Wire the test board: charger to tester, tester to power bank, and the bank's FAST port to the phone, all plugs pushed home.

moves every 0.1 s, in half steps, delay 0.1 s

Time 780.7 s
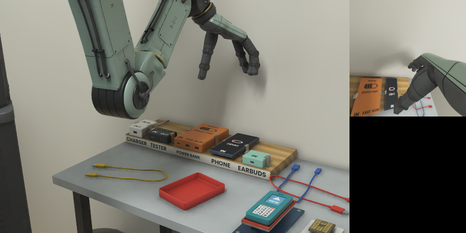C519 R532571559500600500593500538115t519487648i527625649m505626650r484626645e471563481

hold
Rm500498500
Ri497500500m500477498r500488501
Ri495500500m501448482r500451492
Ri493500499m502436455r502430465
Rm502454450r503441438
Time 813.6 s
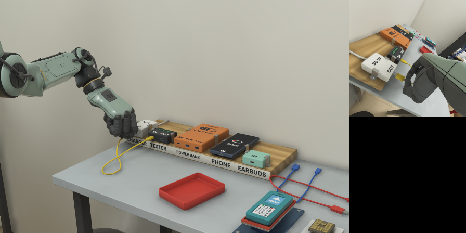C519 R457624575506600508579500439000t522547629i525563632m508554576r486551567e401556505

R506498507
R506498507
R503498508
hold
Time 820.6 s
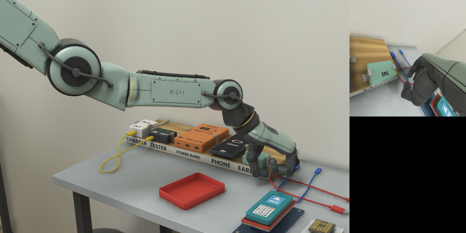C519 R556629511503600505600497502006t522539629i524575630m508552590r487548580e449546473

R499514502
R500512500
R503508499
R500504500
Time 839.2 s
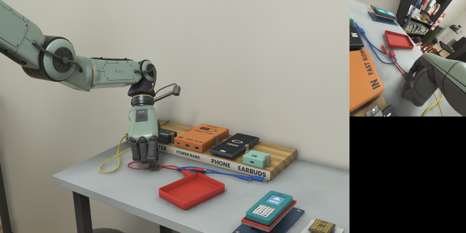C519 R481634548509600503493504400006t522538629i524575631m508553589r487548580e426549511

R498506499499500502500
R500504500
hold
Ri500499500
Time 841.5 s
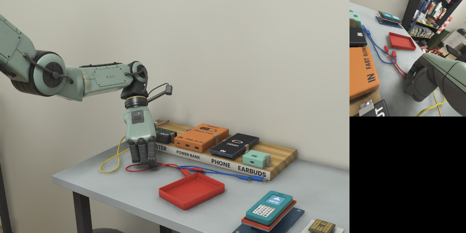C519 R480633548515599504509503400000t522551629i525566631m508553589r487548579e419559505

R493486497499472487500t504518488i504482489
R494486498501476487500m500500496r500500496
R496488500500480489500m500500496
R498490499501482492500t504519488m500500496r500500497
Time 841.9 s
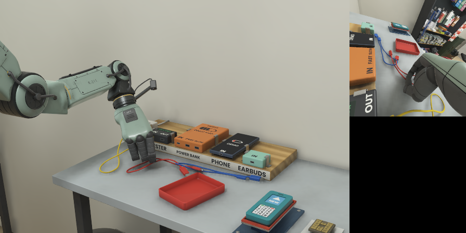C519 R479630548523597508527502404000t522551629i525565631m508553583r487548574e411567497

R498492499500488496500m500500496r500501497
R498496499499492497500m500500496r500501497
R499496502r500501497
Rm500500497r500501497
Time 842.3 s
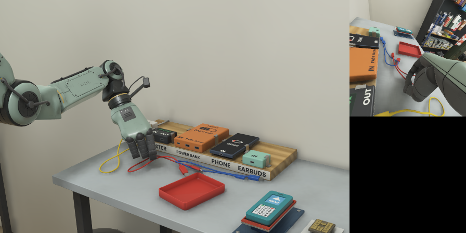C519 R478628548524597510534501406000t522551630i525565631m508553579r487550570e408570495

Rm500501497
Rr500501498
Rr500502499
R504494501500494500500
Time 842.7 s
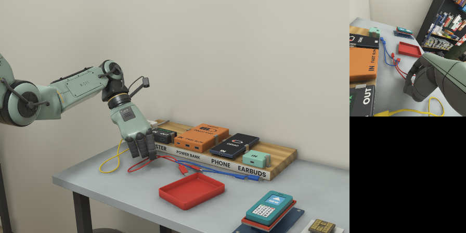C519 R478628548524597509534501406000t522551630i525565631m508554576r486551568e408570495

R505488504499486502500
R507484509499476502500
R510482513497468501500
R513476516497462501500
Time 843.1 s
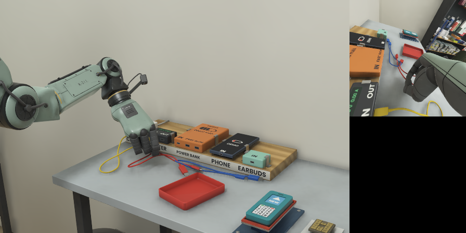C519 R480625550521597512550500413000t522551630i525565631m508554576r486552567e407571492

R512472518499456502500
R509474516496454505500
R504474512493454506500
R497478507490456509500
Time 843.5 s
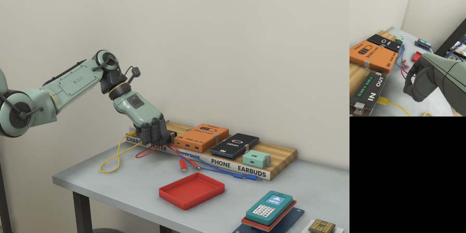C519 R481619554512598515576500435000t522551630i525565631m508554576r486552567e405574488

R490482503485458511500
R485486500480460512500
R482488497477462510500
R481488495475462509500
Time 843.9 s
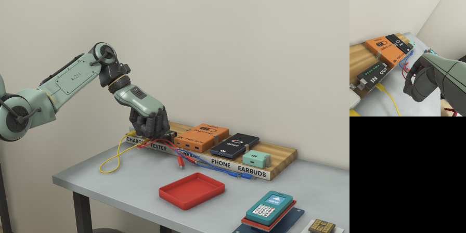C519 R478616553501600502592500461000t522551630i525565631m508554576r486552567e405575486

R478490489477462508500
R482492469483472506500
R488492448492486503500
R496496434504504500500
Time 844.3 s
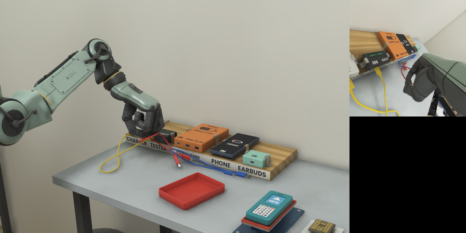C519 R474614546498599489598500481000t522551630i525565631m508554576r486552567e402577481

R502500430512516496500
R505502429515522495500
R505502429515522495500
R503502432515520495500
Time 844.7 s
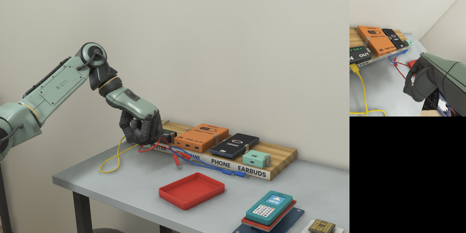C519 R475614531500600501595500468000t522551630i525565631m508554576r486552567e397582469

R503502437513520494500
R506502442510518496500
R504502448510516496500
R502502456509514495500
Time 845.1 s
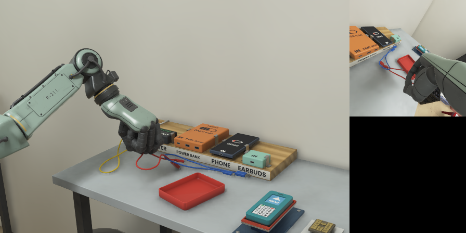C519 R476614518504599510589501455000t522551630i525565631m508554576r486552567e392584459

R502502462506512496500
R501500470506510496500
R501502475503508497500
R501502481503506497500
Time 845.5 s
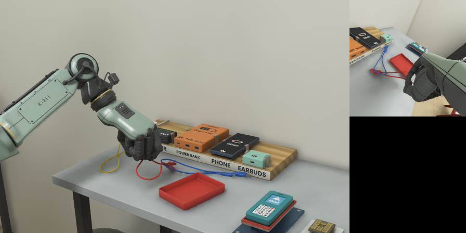C519 R477614511508599515586500448000t522551630i525565631m508554576r486552567e389585454

R500500489503504499500
R500500494
hold
hold
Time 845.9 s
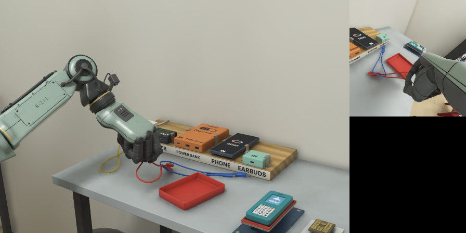C519 R477615509509598516585501447000t522551630i525565631m508554576r486552567e388585453

hold
R505506498498496499500
R509514493496492500500
R517522485495486502500
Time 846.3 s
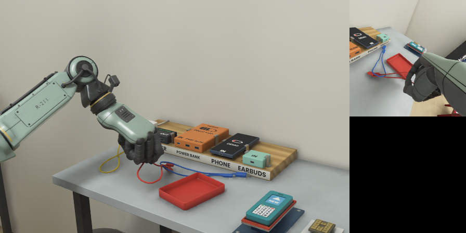C519 R478616509508599514586500449000t522551630i525565631m508554576r486552567e388585453

R523528481495480502500
R529536477493474502500
R531540476493470502500
R522528487497464501500
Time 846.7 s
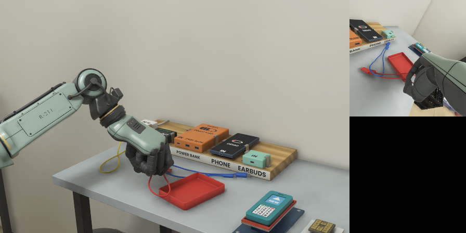C519 R484624504504599510594500467000t522551630i525565631m508554576r486552567e387586451

R513512505500460500500
R501490524505460498500
R488474541510460497500
R483468547512460498500
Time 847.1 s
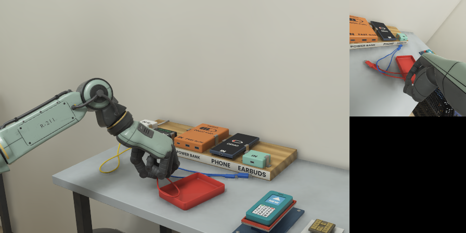C519 R484623509500599514600500497000t522551630i525565631m508554576r486552567e385586449

R483466547513462501500
R483466547512462503500
R485466548512462503500
R485468548512462503500
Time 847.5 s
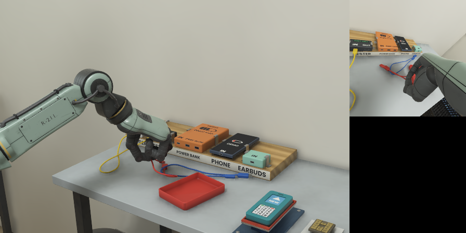C519 R480615520494598521596500526000t522551630i525565631m508554576r486552567e387586450

R485470544511466504500
R487472538509470506500
R490474535509472504500
R490480530507476505500
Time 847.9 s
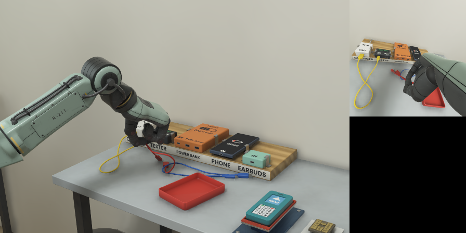C519 R477609529486596526587500549000t522551630i525565631m508554576r486552567e392585453

R492482527505480504500
R491486522505482504500
R493488517505486504500
R496492511504490501500
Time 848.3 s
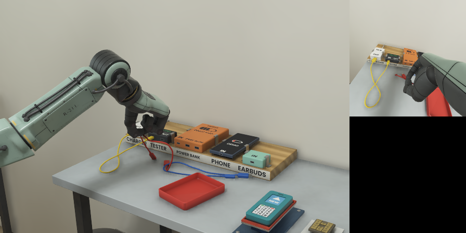C519 R475606534480594526580500560000t522551630i525565631m508554576r486552567e396584455

R499494508502494501500
hold
hold
R500500500
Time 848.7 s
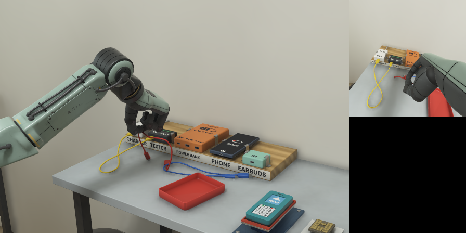C519 R474605535479594526578500562000t522551630i525565631m508554576r486552567e397584456

hold
hold
R494490498502502501500
R488480497503504503500
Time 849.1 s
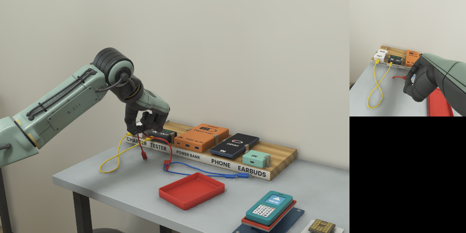C519 R474604535479594527579500562000t522551630i525565631m508554576r486552567e397584456

R482470497505506504500
R475462497507508505500
R465456495509512506500
R457452494510514506500
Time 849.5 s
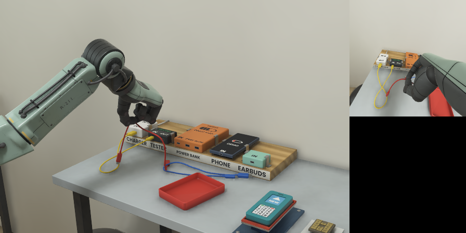C519 R469596534478592533583500556000t522551630i525565631m508554576r486552567e394585454

R450452495510516506500
R446458496510516508500
R448462495510514508500
R450466495510514506500
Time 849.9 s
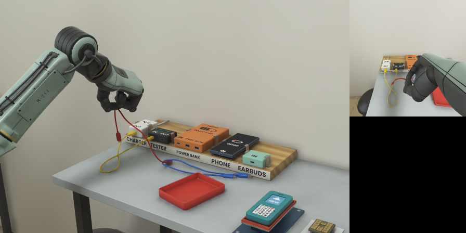C519 R457586533478588543589500546000t522551630i525565631m508554576r486552567e386586450

R455470495510512506500
R459472495509510506500
R465474497507510503500
R468480498507508503500
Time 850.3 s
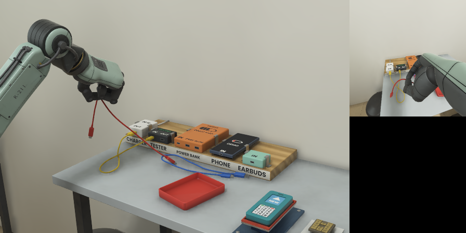C519 R448579532480584551593500537000t522551630i525565631m508554576r486552567e380586445

R475484499506506502500i504482488
R482486497504506501500
R486490499504504501500
R491494501
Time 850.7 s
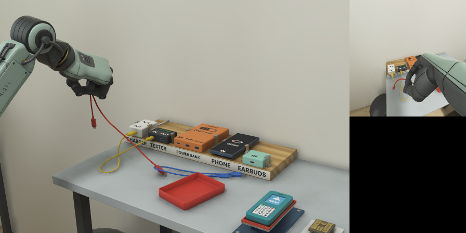C519 R444576532481582555594500533000t522551630i525565631m508554576r486552567e377586442

R496496500
hold
hold
hold
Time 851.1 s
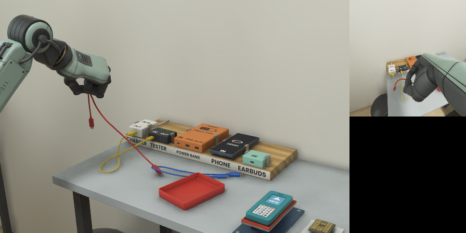C519 R443576532481581555594500533000t522551630i525565631m508554576r486552567e377586442

hold
hold
hold
hold
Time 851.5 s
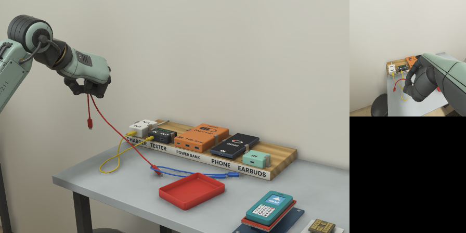C519 R443576532481581555594500533000t522551630i525565631m508554576r486552567e377586442

hold
hold
hold
hold
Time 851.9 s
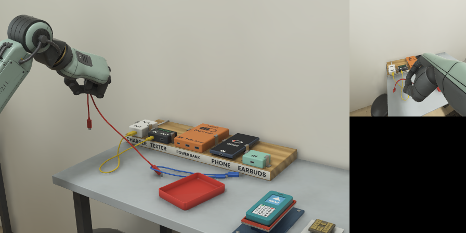C519 R443576532481581555594500533000t522551630i525565631m508554576r486552567e377586442

R511500500497504501500
R521500502494506500500
R535498503488506497500
R547496506483506495500
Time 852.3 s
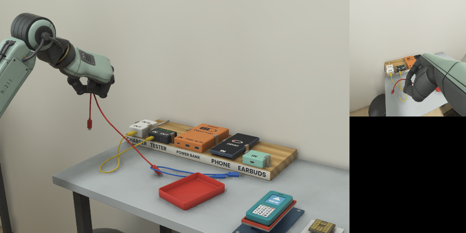C519 R448576532483584552596501530000t522551630i525565631m508554576r486552567e381586446

R558496506479508494500
R564496506477508493500
R566496507477508493500
R568496508477510493500
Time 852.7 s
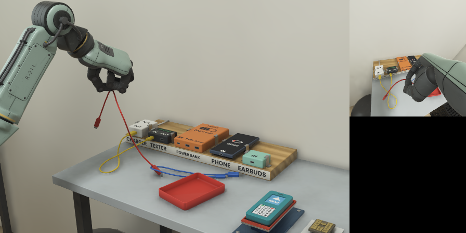C519 R462575533490592538597501524000t522551630i525565631m508554576r486552567e394584458

R569494506476510495500
R567492505476510495500
R565486504478510496500
R563478503484508496500
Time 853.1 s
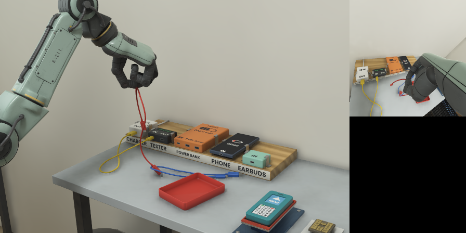C519 R477574534495597522599501517000t522551630i525565631m508554576r486552567e407580470

R562468501489508496500
R557460497493508497500
R553456497496506499500
R548458498498504499500
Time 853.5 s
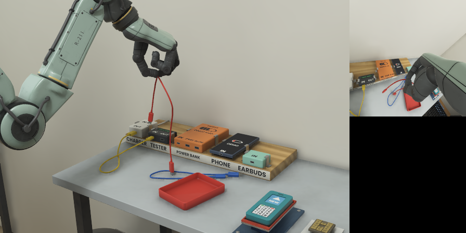C519 R490566533498599516599501511000t522551630i525565631m508554576r486552567e418574479

R544462498498504499500
R539464498498504499500
R533468498498504499500
R529474498498504499500
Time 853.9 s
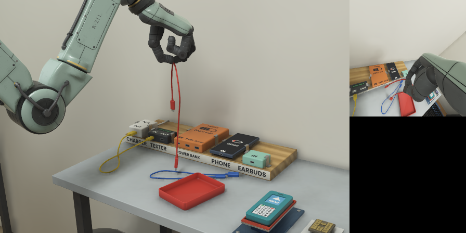C519 R499558533498599515600501508000t522551630i525565631m508554576r486552567e427568483

R522480500
R518482498499502497500
R513488499
R511492500500502500500
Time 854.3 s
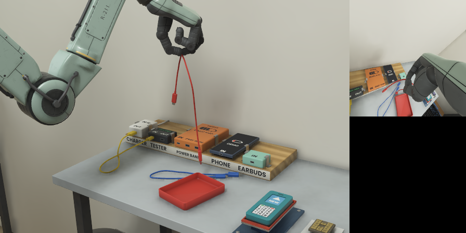C519 R503554533499599514600500507000t522551630i525565631m508554576r486552567e431565485

R504496500
hold
hold
hold
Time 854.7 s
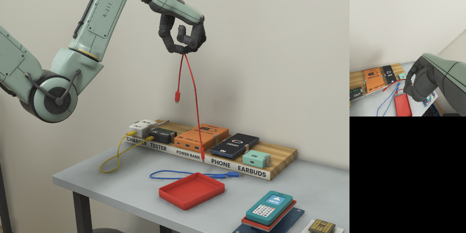C519 R504554533499599514600501506000t522551630i525565631m508554576r486552567e432564485

hold
hold
hold
hold
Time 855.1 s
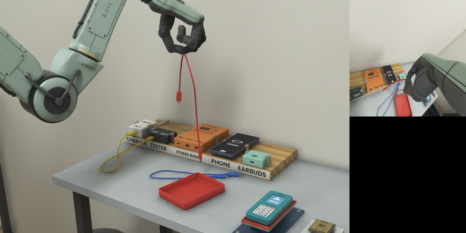C519 R503554533499599514600500506000t522551630i525565631m508554576r486552567e432564485

hold
hold
hold
hold
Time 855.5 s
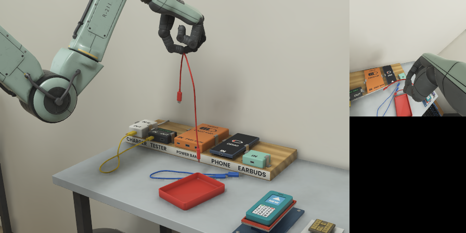C519 R503554533499599514600500506000t522551630i525565631m508554576r486552567e432564485

hold
hold
hold
hold
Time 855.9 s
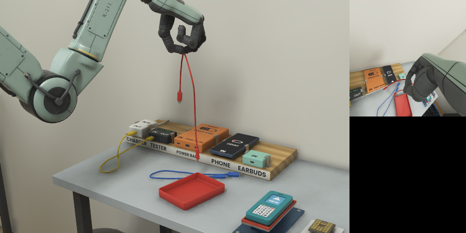C519 R503554533499599514600500506000t522551630i525565631m508554576r486552567e432564485

hold
hold
hold
hold
R495498507
